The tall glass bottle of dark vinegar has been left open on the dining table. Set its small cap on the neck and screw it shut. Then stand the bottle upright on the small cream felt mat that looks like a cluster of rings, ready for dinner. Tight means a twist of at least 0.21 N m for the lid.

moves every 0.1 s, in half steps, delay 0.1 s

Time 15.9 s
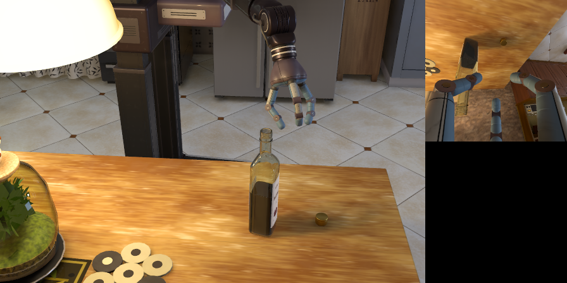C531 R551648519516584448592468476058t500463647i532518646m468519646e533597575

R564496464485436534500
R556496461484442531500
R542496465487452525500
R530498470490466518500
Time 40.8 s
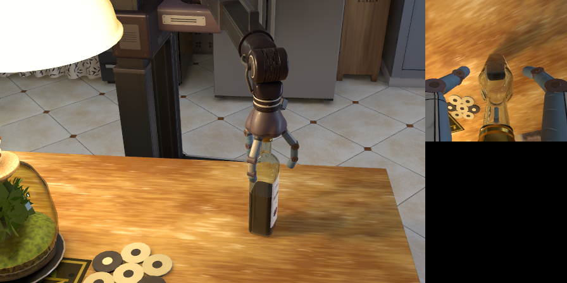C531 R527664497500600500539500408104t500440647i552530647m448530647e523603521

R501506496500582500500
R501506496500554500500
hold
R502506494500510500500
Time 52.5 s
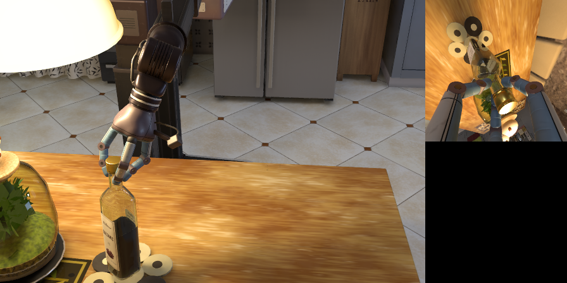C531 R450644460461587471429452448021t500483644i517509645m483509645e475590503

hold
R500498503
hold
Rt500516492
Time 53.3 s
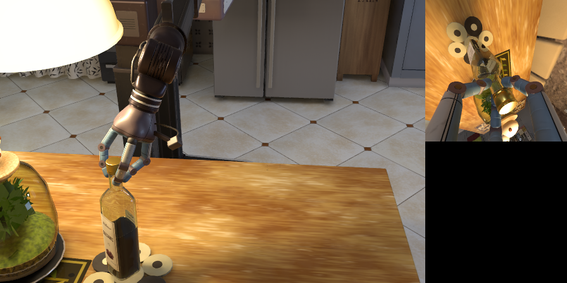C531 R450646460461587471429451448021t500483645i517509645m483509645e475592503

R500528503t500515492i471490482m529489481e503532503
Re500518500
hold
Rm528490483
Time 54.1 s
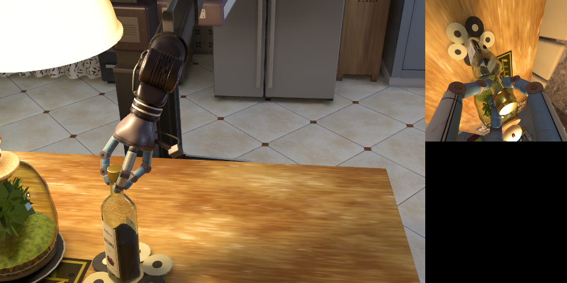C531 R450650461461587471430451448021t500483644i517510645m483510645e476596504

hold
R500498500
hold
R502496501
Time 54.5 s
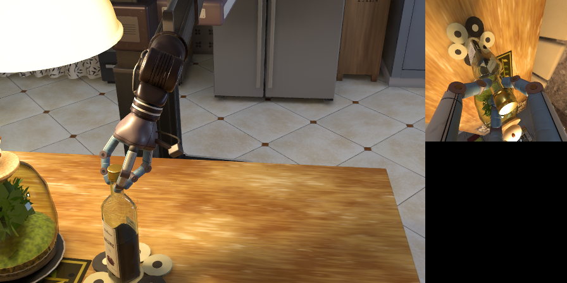C531 R450650460461587471430451448021t500483644i517510645m483509645e476596503

hold
hold
Rt500514493i471489481m530490481
hold
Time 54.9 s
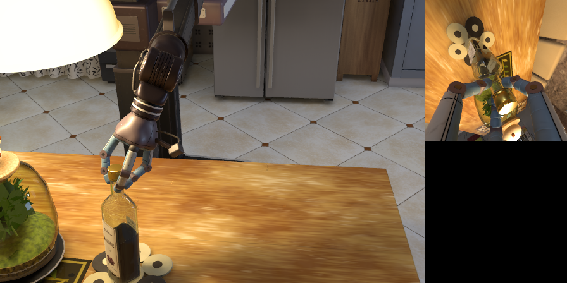C531 R450649461461587471429451448021t500483644i517510645m483509645e476595504

R499500502t500511495i477490486m524490486
Rt500504498i490497496m510497496
Rt500499500i500501500m499500500
Ri501501500m499501500
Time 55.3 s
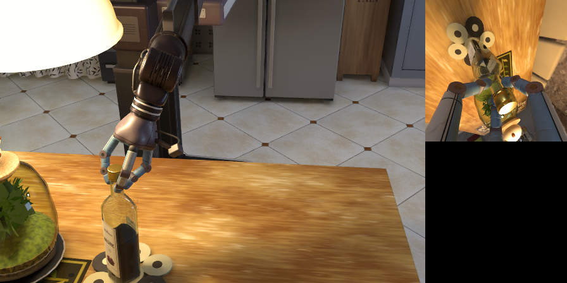C531 R450649461461587471430451448024t500482645i518510646m482510646e475596504

Rt500499500i501501500m499501500
Rt500498500i501501500m499501500
Rt500494500i504503500m496503500
Rt500488501i509506500m491506500
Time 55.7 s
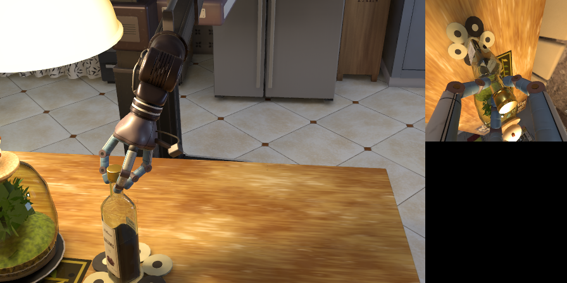C531 R450649461461587471430451448029t500479645i521511646m479511646e476596504

Rt500488501
hold
Rt500496501i503502501
hold
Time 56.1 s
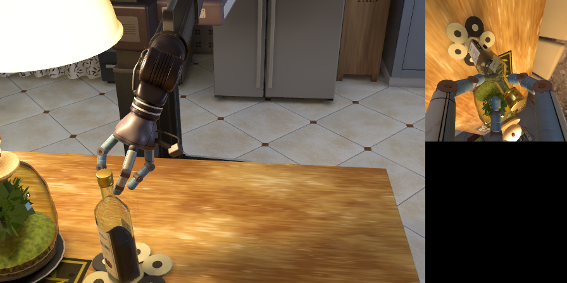C531 R450649461461587471430451448050t500467646i529516646m471516646e476596504

hold
hold
hold
hold
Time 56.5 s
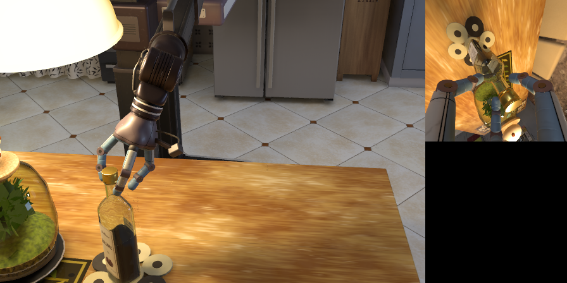C531 R450649461461587471430451448051t500466647i530517647m471516646e476596504

hold
hold
hold
hold
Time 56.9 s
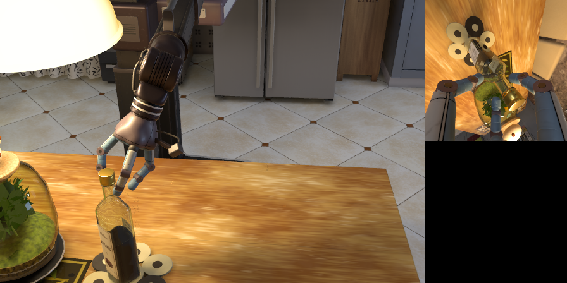C531 R450649461461587471430451448051t500466647i530517647m471516646e476596504

hold
hold
hold
hold
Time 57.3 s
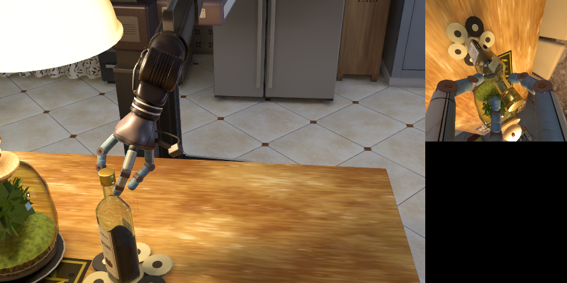C531 R450649461461587471430451448051t500466647i530517647m471516646e476596504

R512500507500498500500t500497500i502501500m497502501
R523498516499494502500t500491500i507504500m492505501
R546494533496492505500t500486500i512507500m488507500
R562490547496490507500
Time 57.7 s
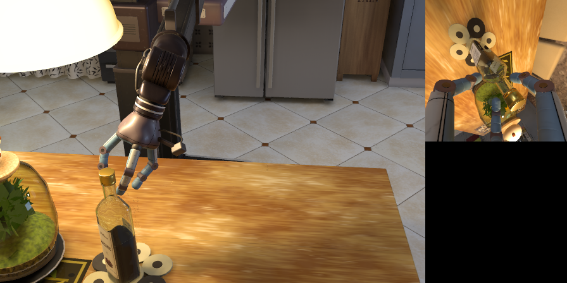C531 R453649463461587469431450447066t500458647i535520647m465520647e478596507

R579490558494488508500
R585488563494486508500
R585488563494486508500
R579488561494486508500
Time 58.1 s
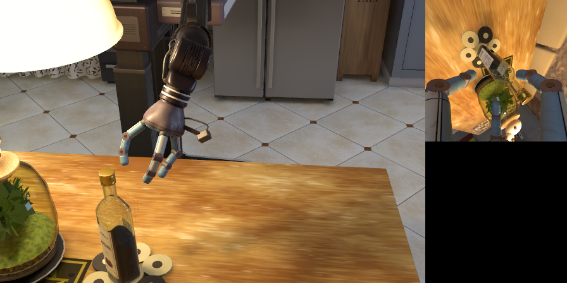C531 R466647473459584463438445444079t500452647i541524647m459524646e491596520

R565490549495490506500
R547494537496492505500
R527496520
hold
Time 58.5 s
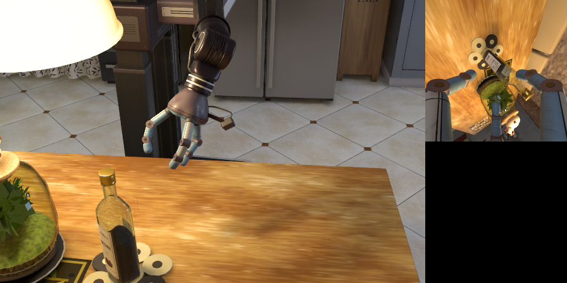C531 R476646480459581459442442442079t500452647i541524647m459524646e500596530

hold
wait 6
R501500498
hold
hold
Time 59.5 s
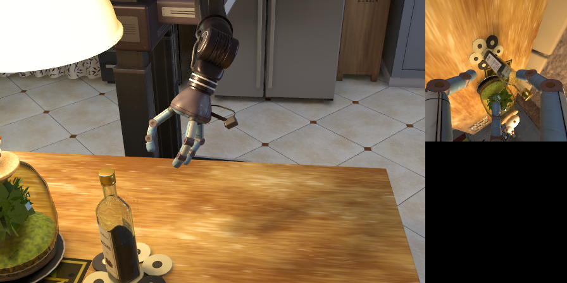C531 R476646480459581459443442442079t500452647i541524647m459524646e500596530

R500500500
hold
hold
hold
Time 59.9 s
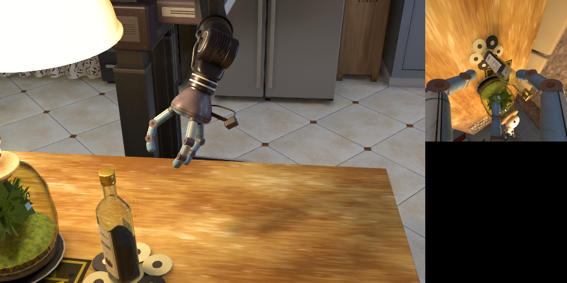C531 R476646480459581459443442442079t500452647i541524647m459524646e500596530

hold
hold
hold
hold
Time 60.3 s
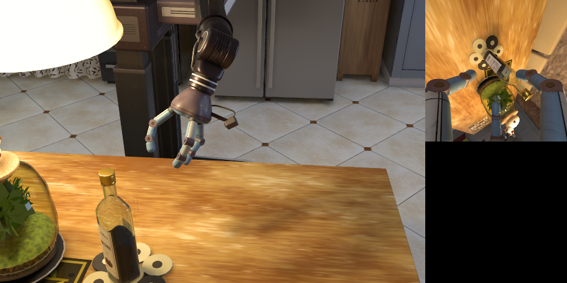C531 R476646480459581459443442442079t500452647i541524647m459524646e500596530

done
